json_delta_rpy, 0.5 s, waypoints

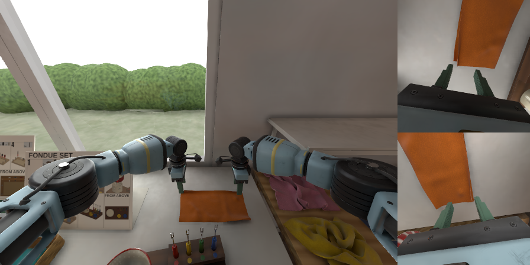R 604 -177 72, -7 -7 -100, 100 -3 -7, 50. L 608 76 74, -8 -8 -99, -100 4 8, 50. Base. Head 0 29. Camera 192 0 577, 88 0 -48, 0 -100 0

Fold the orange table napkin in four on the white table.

{"right": {"position": {"x": -3.2, "y": -0.5, "z": 20.6}, "rotation": {"roll": 0.2, "pitch": 0.1, "yaw": -1.3}}, "left": {"position": {"x": -3.7, "y": 0.0, "z": 23.2}, "rotation": {"roll": 0.0, "pitch": 0.1, "yaw": 0.5}}, "base": {"forward": 0.1, "left": -0.1, "turn_left": 0.0}, "head": {"pan": 0.1, "tilt": 0.0}}
